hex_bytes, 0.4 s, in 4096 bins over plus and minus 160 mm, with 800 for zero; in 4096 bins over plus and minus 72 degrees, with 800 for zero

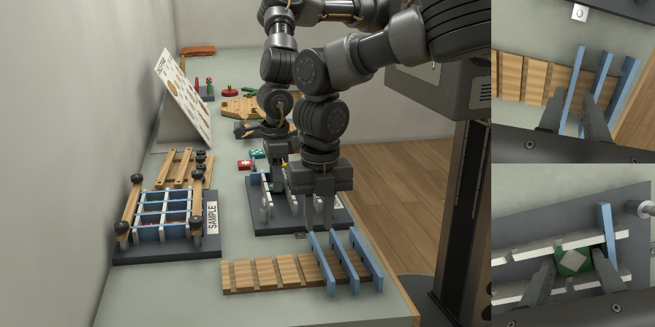R 55 501 1064, 0 100 0, -8 0 100, 48. L 119 453 778, 0 100 0, 100 0 10, 24. Base. Camera 1304, -1 39 92, 100 4 0

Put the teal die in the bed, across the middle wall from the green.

838AAE4D37FF8057F28F4800800800800800800C88800800800
